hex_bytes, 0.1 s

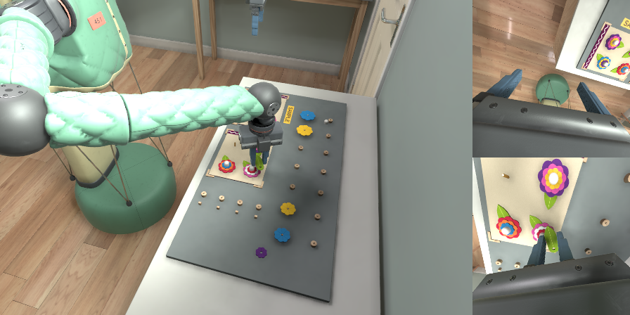R 67 679 641, 0 100 0, 98 0 18, 23. L 81 531 1192, 0 100 0, -21 0 -98, 110. Camera 739, 0 72 69, 100 0 0

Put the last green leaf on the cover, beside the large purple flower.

85C7B97FF7FF7FE8E5CD4800800800800800800000
